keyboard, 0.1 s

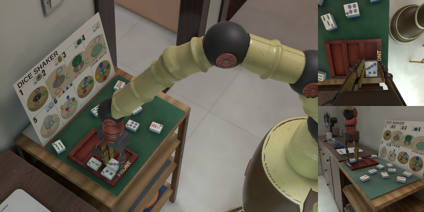R -92 1337 786, 0 100 0, 83 0 -55, 41. Camera 1396, 3 79 61, 100 -4 0

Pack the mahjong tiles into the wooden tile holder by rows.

> a1 f2 x6
